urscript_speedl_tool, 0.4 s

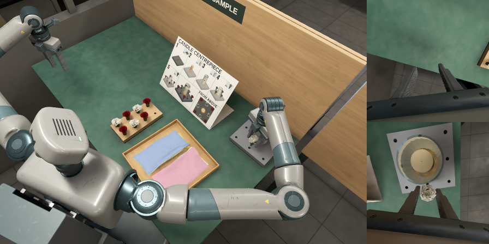R 332 968 526, 0 100 0, 46 0 -89, 46. L -594 839 860, 0 100 0, 92 0 -38, 61. Base. Camera 1078, 1 84 54, 100 -1 0

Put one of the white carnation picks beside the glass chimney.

speedl(in_tool([-0.001, -0.001, 0.007, 0.00, 0.00, 0.00]), a=5) # right
rq_move(169) # right
speedl(in_tool([0.000, 0.000, 0.000, 0.00, 0.00, 0.00]), a=5) # left
rq_move(133) # left
set_base([0.000, 0.000, 0.000])
